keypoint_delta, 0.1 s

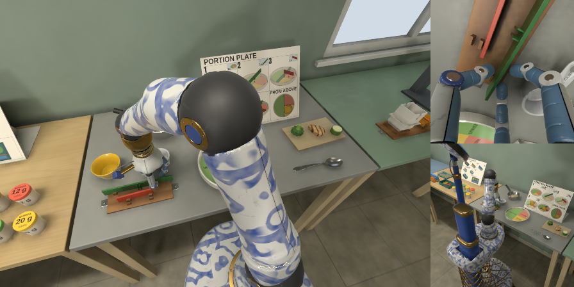R -201 591 356, 0 100 1, -20 -1 98, 26, tips 0 -21 147, 18 11 146, -18 10 146. Base. Head -15 49. Camera 632, 0 76 65, 100 0 0

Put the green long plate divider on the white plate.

R500500500499500505500500496t500503500i498499500m502499500
